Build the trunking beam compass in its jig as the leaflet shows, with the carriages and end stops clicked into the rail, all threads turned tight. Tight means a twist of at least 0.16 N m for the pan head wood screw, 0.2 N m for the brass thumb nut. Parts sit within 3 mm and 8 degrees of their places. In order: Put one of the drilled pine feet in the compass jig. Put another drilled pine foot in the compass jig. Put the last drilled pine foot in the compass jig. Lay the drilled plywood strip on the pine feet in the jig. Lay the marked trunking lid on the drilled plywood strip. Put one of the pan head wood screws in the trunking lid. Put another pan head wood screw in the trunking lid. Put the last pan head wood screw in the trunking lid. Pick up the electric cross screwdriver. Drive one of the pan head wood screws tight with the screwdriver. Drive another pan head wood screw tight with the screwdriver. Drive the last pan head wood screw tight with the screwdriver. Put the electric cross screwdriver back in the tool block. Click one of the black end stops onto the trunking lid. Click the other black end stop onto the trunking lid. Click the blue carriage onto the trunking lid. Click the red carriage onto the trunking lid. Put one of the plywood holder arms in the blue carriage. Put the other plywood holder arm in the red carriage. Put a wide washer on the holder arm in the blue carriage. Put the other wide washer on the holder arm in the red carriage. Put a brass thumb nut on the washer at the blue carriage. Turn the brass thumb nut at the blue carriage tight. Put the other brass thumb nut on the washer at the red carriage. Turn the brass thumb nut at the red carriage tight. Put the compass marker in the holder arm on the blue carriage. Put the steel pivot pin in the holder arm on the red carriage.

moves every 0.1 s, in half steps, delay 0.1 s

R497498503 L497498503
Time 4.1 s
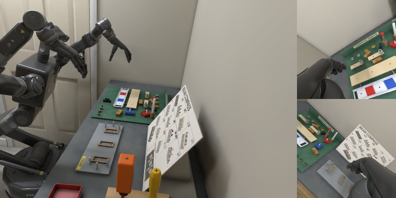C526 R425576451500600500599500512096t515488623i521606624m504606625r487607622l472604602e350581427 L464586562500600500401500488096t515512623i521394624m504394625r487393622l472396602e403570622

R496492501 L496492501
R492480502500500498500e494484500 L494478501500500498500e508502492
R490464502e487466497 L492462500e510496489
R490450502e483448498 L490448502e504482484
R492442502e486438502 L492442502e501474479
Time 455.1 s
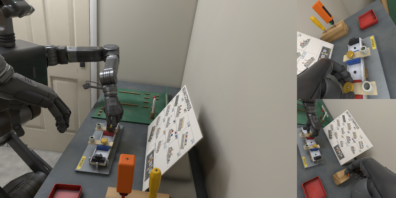C526 R444572348500600500585500553064t514507624i521586626m504587625r487587622l473589609e361565340 L469631442500600501461499592016t515472624i525441625m505440625r490457556l478458551e453573542

hold
L498496502498516500500t501476492i498511496m499511495e500500500
L498496502498532500500t501478493i498510497m499510496
L498496502498538500500
L498496500500536500500t501474491i497512496m500512495
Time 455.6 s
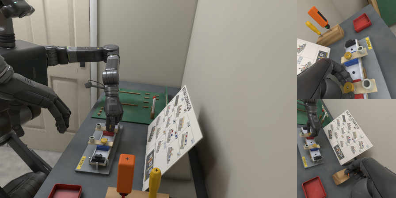C526 R444572348500600500585500553064t514507624i521586626m504587626r487587622l473589609e361565340 L469631442500600500474500597017t515472624i524440625m505440625r490457556l478458551e453573543

L498496500500524500500t502471489i497513494m500513493
Lt503468487i497515493m500515492
Lm500514493
L498496502i498514494
Lt501475491i498510496m499510495
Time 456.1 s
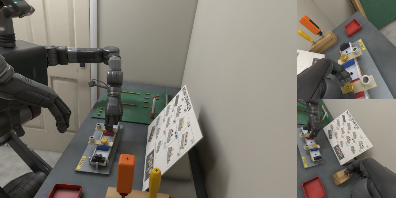C526 R444572348500600500585500553064t514507624i521586626m504587625r487587622l473589609e361565340 L469631442500600500488500599016t514472624i524441625m506441625r490457556l478458551e453576542

L498496502500510500500t501477493i498509497m499510496
L498498502500524500500
L498498502500536500500e502512490
L498498502500540500500t502476492i498511496m500511495
L496496500500532500500t502473490i497513495m500513494
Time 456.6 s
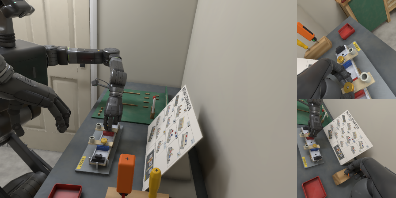C526 R444572348500600500585500553064t514507624i521586626m504587626r487587622l473589609e361565340 L469631442500600500505500600017t514472624i524440625m505440625r490457556l478458551e453577541

Lt501476492i497511496m500511495
L498496502498504500500t502473490i497512495m500512494
Lt502470488i497514494m500514493
L498498502500500500500t502468487i497515494
L498498500502502500500m499515492
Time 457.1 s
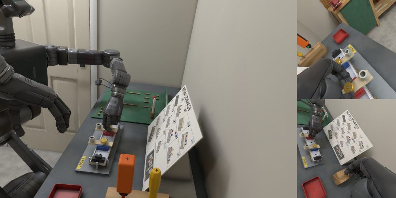C526 R444572348500600500585500553064t514507624i521586626m504587626r487587622l473589609e361565340 L469631442500600500516500599017t515472624i523440625m507440625r490457556l478458551e454579540

L498496500502516500500i498515494
L498496502500530500500
L496498502500538500500
L496498500500538500500
L496496500500526500500
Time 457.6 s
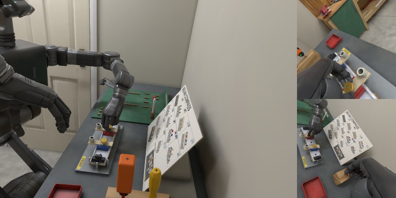C526 R444572348500600500585500553064t514507624i521586626m504587626r487587622l473589609e361565340 L469631442500600501536500593016t515472624i524441625m505440625r490457556l478458551e454581537

hold
hold
hold
L498496502500516500500
L498496502500530500500e504502474
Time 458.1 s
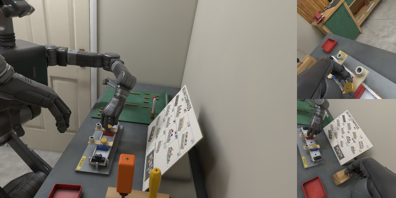C526 R444572348500600500585500553064t514507624i521586626m504587626r487587622l473589609e361565340 L469631442500600501543499590016t515472624i525441625m505440625r490457556l478458551e454583534

L496498502500538500500
L496498502500538500500
L496496502500526500500
hold
hold
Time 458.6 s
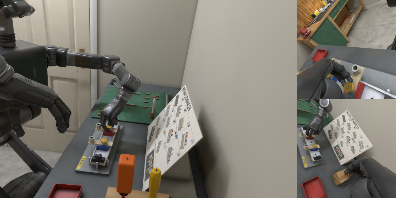C526 R444572348500600500585500553064t514507624i521586626m504587626r487587622l473589609e361565340 L469631442500600500566500575016t515472624i525441625m505441625r490457556l478458551e455584528

L498496502500486500500t501475491i497511496m500510495
L500498502500474500500t500491498i499504499m500504499
L500498502500470500500t500501500i500499500m500499500e496490528
L502496504500474500500t501501500m500499500
L502498504500484500500t501501500i500498500m500499500
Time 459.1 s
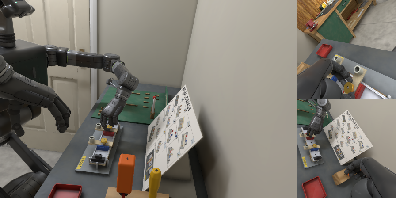C526 R444572348500600500585500553064t514507624i521586626m504587626r487587622l473589609e361565340 L469631442500600501553499585020t514474625i524440625m505439625r490457556l478458551e455583531

Lt501502500i500498500m500498500
Lt501505500i500493500m500494500r500501501l500501501
Lt500505500i500490500m500491500r500501502
Lt500502500i499493500r500502506l501502505
Lm501497500r500501504l501501504
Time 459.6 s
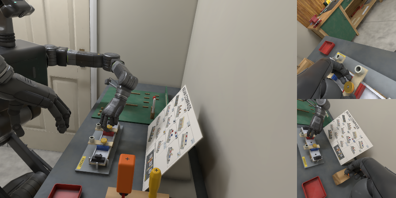C526 R444572348500600500585500553064t514507624i521586626m504587626r487587622l473589609e361565340 L469631442500600501549499587034t515479624i524430625m506430626r490458558l478460553e455582533

Lt500499500m501499500l501502504
Lt500499500r500502503l500501504
Lr500502503l500500504
L498496502498496500500t500499500m500501500r500501503
L498496502498492500500r500500502
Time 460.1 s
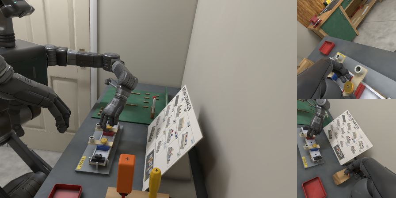C526 R444572348500600500585500553064t514507624i521586626m504587626r487587622l473589609e361565340 L469631442500600501549500587033t515478624i524429625m506429626r490461563l478461559e455582533

L500498504500470498500
L500500504500436498500r500499501
L500498504500416500500r500499501e490454550
L496496502498416500500
L498496502498420500500
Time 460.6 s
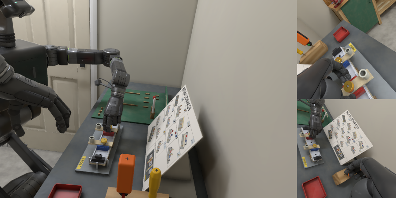C526 R444572348500600500585500553064t514507624i521586626m504587626r487587622l473589609e361565340 L469631442500600501506499600032t515477624i524429625m506430625r490460565l479461560e453578540

L498498500498424500500e494444502
L498498502500424500500
L498498502500426500500
L498498502500422500500e504482466
L500496502500414500500
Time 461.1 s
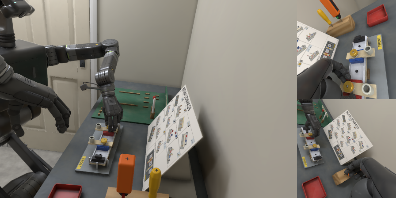C526 R444572348500600500585500553064t514507624i521586626m504587626r487587622l473589609e361566340 L469631442500600500437500578032t515477624i524429625m506430625r490460566l479461560e452565539

L500496502500404500500
L500496500500394500500e506486412
L498498500500386500500
L498498500502382498500
L498502502502382500500e496514392
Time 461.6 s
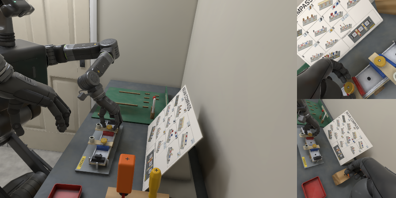C526 R444572348500600500585500553064t514507624i521586626m504587626r487587622l473589609e361565340 L469631442500600499400500507032t515477624i524429625m506430625r490460566l479461560e454563524

L498498502502382500500
L498498504502384502500e484514404
L496496504502418502500
L496498504502462500500
hold
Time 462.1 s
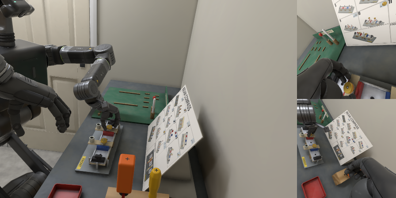C526 R444572348500600500585500553064t514507624i521586626m504587625r487587622l473589609e361565340 L469631442500600500431500428032t515477624i524429625m506430625r490460566l479461560e451566501

hold
L498498502
hold
hold
hold
L498498504498500500500t500498500i500501500m500502500
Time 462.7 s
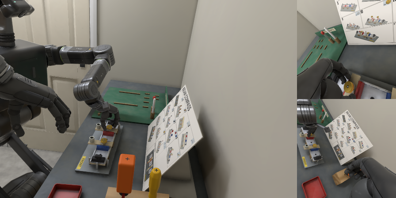C526 R444572348500600500585500553064t514507624i521586626m504587625r487587622l473589609e361565340 L469631442500600501432501427032t515477624i524429625m506430625r490460566l479461560e451566500

Lt500495500i500504500m500505500
Li500504500m500505500
Lt500495500i500504500m500506500
L500498504t500495500i500504500m500506500
Lt499500500i500504500m500506500
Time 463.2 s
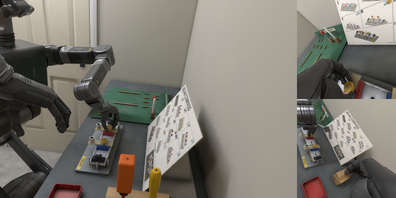C526 R444572348500600500585500553064t514507624i521586626m504587626r487587622l473589609e361565340 L469631442500600500432500427022t515472625i524434625m506436626r490460566l479461560e451566501

Li500504500m500500499
L500498504498504500500i500505500
L500498502498520500500i500505500
L500498502500538500500t500491498i500502499m500505499e502484518
L498498502500548500500t502478494i498508497m499511497r500500498l500500498
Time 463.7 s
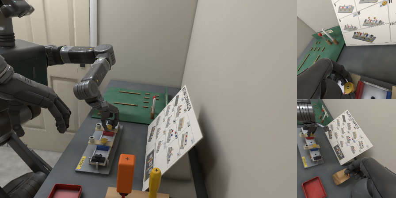C526 R444572348500600500585500553064t514507624i521586626m504587626r487587622l473589609e361565340 L469631442500600499426500433021t515474625i524438626m506436625r490460566l479461560e451566502

L498498502500550500500t502473491i498510496m499513495r500500497l501500497
L500498502500548500500t502473491i498511496
L500498502500546500500t500476492r500500497l501499497
L500498502500536500500r500500497
L500498502498524500500t498474490i498513495m500512495l500500498
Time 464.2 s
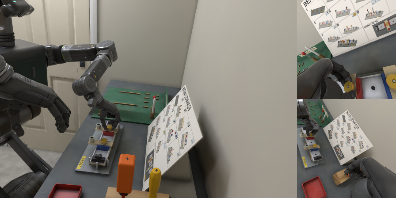C526 R444572348500600500585500553064t514507624i521586626m504587626r487587622l473589609e361565340 L469631442500600500405500469017t519471625i524439625m506440625r490460562l479460556e453563510

L500498502498518500500t498470488i498514495m500513494r500500497l500500498
L500498502500518500500t498467486i498515494m500514493l500500498
L500498502500518500500r500499497l500499498
L500498500500518500500t497468486l500499498
L500498500498528500500e500490524
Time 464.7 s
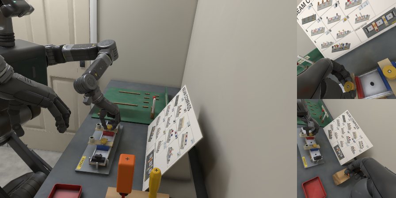C526 R444572348500600500585500553064t514507624i521586626m504587626r487587622l473589609e361565340 L469631442499600500401499486016t519471624i524439625m506440625r491459558l479459553e453563515

L500498500498542500500r499499499l500499498
L500498500500550500500
L498498502500490500500
Lt496468486r500498499
hold
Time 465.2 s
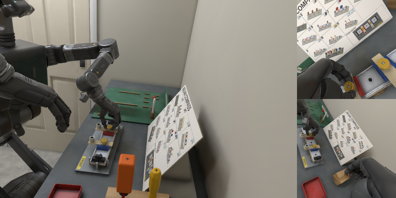C526 R444572348500600500585500553064t514507624i521586626m504587626r487587622l473589609e361565340 L469631442499600500400499497016t516470624i525439625m506439625r490458556l478458551e453562518

R498498502
L500498504
L500498504500504500500
L500498504500518498500e500494516
L502498504500530498500
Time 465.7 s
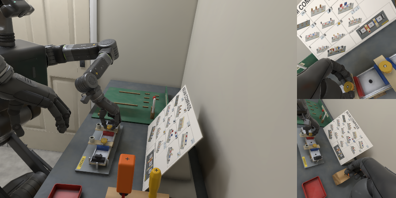C526 R444572348500600500585500553064t514507624i521586626m504587626r487587622l473589609e361565340 L469631442499600500400499498016t515470624i525440625m506439625r490457556l478458550e453562518

hold
L502496502498510500500
L500498502
hold
hold
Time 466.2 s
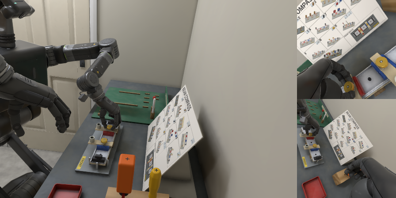C526 R444572348500600500585500553064t514507624i521586626m504587626r487587622l473589609e361566340 L469631442500600500401500511016t517471624i524439625m506440625r490457556l478458550e453562522

L500498502500508500500
L500498502500520500500
L500498502500522500500
hold
hold
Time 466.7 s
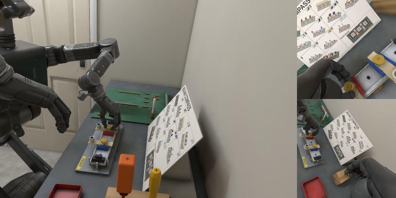C526 R444572348500600500585500553064t514507624i521586626m504587626r487587622l473589609e361566340 L469631442500600500402500521016t517471624i524439625m506440625r490457556l478458550e453562524

hold
L500498502500516500500
L500498502500526500500t496468486e498496520
L500496502498522498500
hold
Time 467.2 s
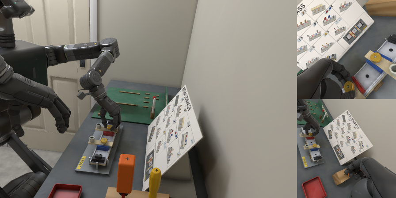C526 R444572348500600500585500553064t514507624i521586626m504587625r487587622l473589609e361566340 L469631442500600500405500531016t517471624i524439625m506440625r490457556l478458550e453562527

hold
hold
L500498500500514500500
L498498500500524500500
L498496502500520500500
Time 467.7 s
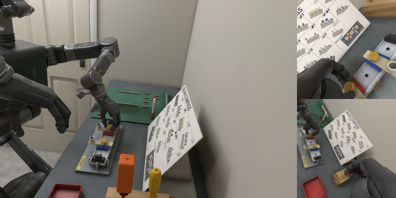C526 R444572348500600500585500553064t514507624i521586626m504587626r487587622l473589609e361565340 L469631442500600500407500538016t517471624i524439625m506440625r490457556l478458550e453562528

hold
hold
Lt495468486
hold
L500498502498494500500t496483495i498508498m500507497
L500498502498482500500t501500500i500501500m500501500
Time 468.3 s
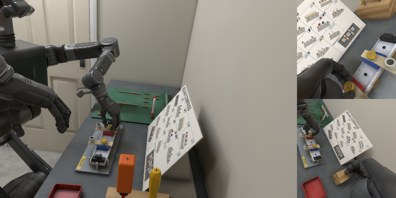C526 R444572348500600500585500553064t514507624i521586626m504587626r487587622l473589609e361565340 L469631442500600500410500543016t517470624i524439625m506440625r490457556l478458550e453562530

L498498502500474500500t500501500i500499500m500499500
L498498502500472500500t500501500i500498500m500498500
L496498502500480500500t500501500i500498500m500498500
Lt500502500i500497500m500498500
Lt499506500i500493500m500492500r500502504l500501503
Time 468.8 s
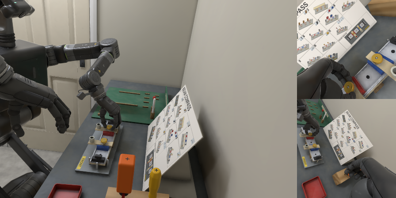C526 R444572348500600500585500553064t514507624i521586626m504587626r487587622l473589609e361565340 L469631442500600499403500524022t517474625i524436625m506437625r490457556l478458550e453562526

Lt499504500m500491500r500501503
Lt499502500m500493500r500502507l501502506
Lt499500500m500498500r500500504l500501503
L500498502i499499500r500500504
Lr500500502l500500502
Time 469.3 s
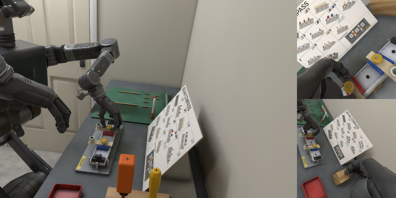C526 R444572348500600500585500553064t514507624i521586626m504587626r487587622l473589609e361565340 L469631442500600499403500524034t516478625i524430625m506428625r490459562l478460556e453562526

Lr500500502
L498494502e498492494
L498476502500498500500r500501501l500500502e498480500
L500450504r500501501e492470502
L500424506500496500500e490464508
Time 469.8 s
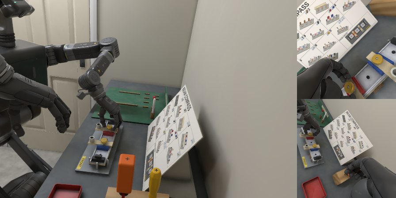C526 R444572348500600500585500553064t514507624i521586626m504587626r487587622l473589609e361565340 L469629442500600500403500524034t515478625i523429625m506429625r490459565l478460558e453561525

L504406510500496500500r500500501l501501501e486456510
L524404526500494500500r500500501e484456528
L544424550500494500500
L562454570500492500500
L572480580500494500500
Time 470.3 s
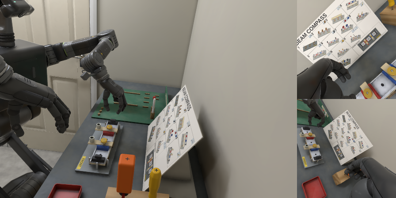C526 R444572348500600500585500553064t514507624i521586626m504587626r487587622l473589609e361565340 L474609447500600500402500520034t515478625i523429625m506429625r490460566l479461560e450551532

L578494586500494500500e490514566
L576498586500492500500e488512560
L576498584500492500500e488514554
L576498584500494500500e488516548
L576498584500494500500
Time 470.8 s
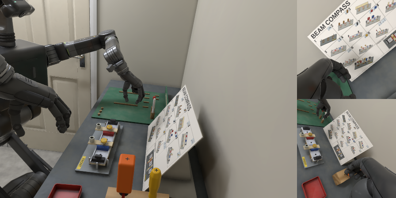C526 R444572348500600500585500553064t514507624i521586626m504587626r487587622l473589609e361565340 L496607470500600500401500513034t515478625i523429625m506429625r490460566l479461560e447555551

L576498586500492500500
L576498584500492498500
L572502580500494498500
L562508568500494498500e496510514
L550516556
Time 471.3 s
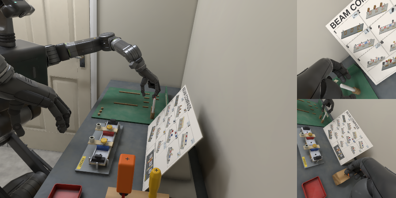C526 R444572348500600500585500553064t514507624i521586626m504587626r487587622l473589609e361565340 L515607490499600500400500508034t515478625i523429625m506429625r490460566l479461560e445560558

L528524534500496500500
L510530514
L500520502
hold
L498498502500500498500
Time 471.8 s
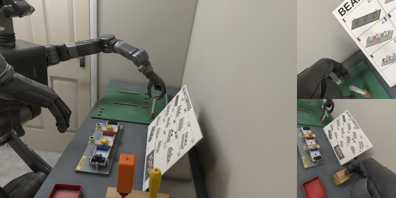C526 R444572348500600500585500553064t514507624i521586626m504587625r487587622l473589609e361565340 L521613496499600500400499505034t515478625i523429625m506429625r490460566l479461560e445562559

hold
hold
hold
L498514498t500495500i500505500m500505500
L496530498
L496536500
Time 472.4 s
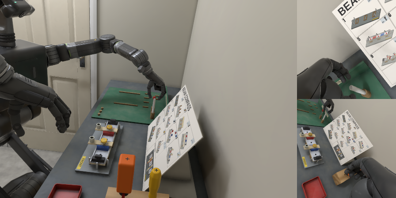C526 R444572348500600500585500553064t514507624i521586626m504587626r487587622l473589609e361565340 L521615496500600500400500505029t515475625i523431625m506431625r490460566l479461560e446563559

L498528502t500492498i500503499m500503499r500500499l500500499
L498518502t499499500i500501500m500501500r499500500l500499500
Lr499500500
Lr500500501
Lt500501500
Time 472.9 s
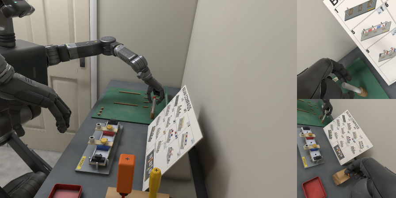C526 R444572348500600500585500553064t514507624i521586626m504587626r487587622l473589609e361565340 L521621496500600500400500505022t515471624i523434625m506434625r489460566l479460560e446565559

Ll500501500
Lt500494500i500505500m500505500
Lt500495500r500500499
Lt500495500i500505500m500505500
Lt500495500i500505500m500505500
Li500505500m500505500
Lt500495500i500505500m500505500
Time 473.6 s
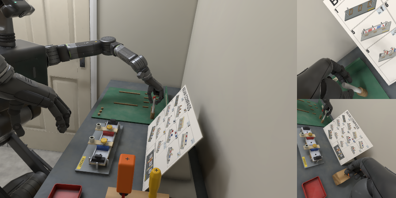C526 R444572348500600500585500553064t514507624i521586626m504587626r487587622l473589609e361565340 L521620496500600500400500505009t515465625i524441626m506441625r490460566l478461560e446565559

Lt500495500i500505500m500505500
Lt500498500i500503500m500501500
Lt500494498i499502499m500502499l501500499
Lt501490496i499503498m500504497r500500497l501499498
Lt501487495i499505498m500506497l501499497
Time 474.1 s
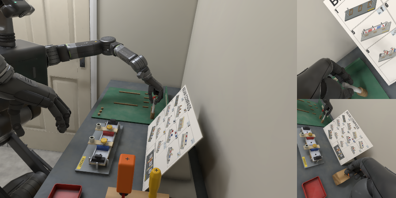C526 R444572348500600500585500553064t514507624i521586626m504587626r487587622l473589609e361565340 L521620496500600500400500505005t515464625i524445626m506443626r490460566l478461560e446565559

Lr500500497
L498494502i499507498m500506497r500500497l501500498
L498488502r500500497l500500498
L498480502r500500497l500500498
L500472500
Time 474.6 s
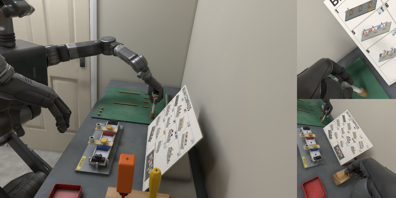C526 R444572348500600500585500553064t514507624i521586626m504587626r487587622l473589609e361565340 L521619496500600500400500505002t515462624i524445626m507444625r490460561l479460555e446565559

L500462500i498505498r500499497l500499498
L498454500e496476496
L496448500
L494446498r500499498l500499498
L480452480
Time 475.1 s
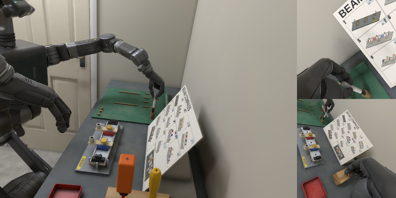C526 R444572348500600500585500553064t514507624i521586626m504587626r487587622l473589609e361565340 L521610496500600500400500505002t515462624i524445626m507444625r490459558l478459553e445561558

L458460452
L440472430r499499499
L430484420e508476466
L426492414e510476458
L426494414e510474452
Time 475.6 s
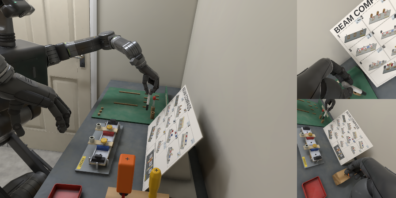C526 R444572348500600500585500553064t514507624i521586626m504587626r487587622l473589609e361565340 L510602483500600500400500505002t515462624i524445626m507444625r490458556l478459551e446556554

L426494414
L428492416
L428492416
L428494416e506476428
L426494416
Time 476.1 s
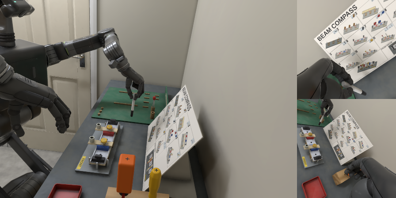C526 R444572348500600500585500553064t514507624i521586626m504587626r487587622l473589609e361565340 L489601458500600500400500505002t515462624i524445626m507444625r490458556l478459551e448549536

L426494414
L428494416
L428494416
L426494418500502500500e488484412
L428494420e482482414
